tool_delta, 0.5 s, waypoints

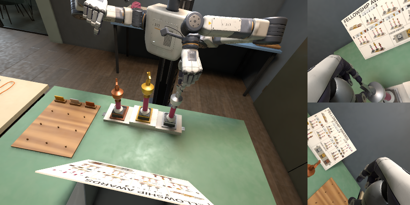R -206 246 640, -21 91 -34, 17 -31 -93, 22, tips 15 21 124, 15 73 126, 6 43 74, -10 40 66, -21 39 59. L 154 356 487, -1 100 0, -11 0 99, 11, tips 14 -28 124, 15 -65 125, 7 -44 74, -10 -40 65, -22 -39 59. Base. Camera 1417, 8 69 72, 99 -12 0

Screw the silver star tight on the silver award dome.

R500500501500500500501t500499500i500500500m500500500r500500500l500500500 L500499500500499365500t500500500i500500500m500500500r500500500l500500500 B500500500
